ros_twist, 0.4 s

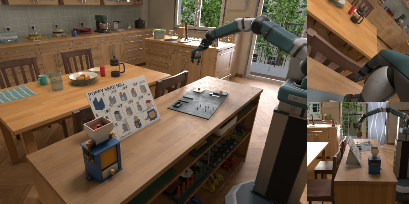R -133 -739 1073, -2 1 -100, -24 -97 0, 21, tips 15 22 124, 15 72 125, 7 44 74. Base. Camera 1274 93 1474, -68 -61 -42, -67 74 1

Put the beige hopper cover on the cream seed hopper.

twist: {linear: {x: 0.000, y: 0.000, z: 0.000}, angular: {x: 0.00, y: 0.00, z: 0.00}}
gripper: {position: 0.021}
thumb: {thumb_x: 0.000, thumb_y: 0.000, thumb_z: 0.000}
index: {index_x: 0.000, index_y: 0.000, index_z: 0.000}
middle: {middle_x: 0.000, middle_y: 0.000, middle_z: 0.000}
cmd_vel: {linear: {x: -0.172, y: 0.000}, angular: {z: 0.000}}
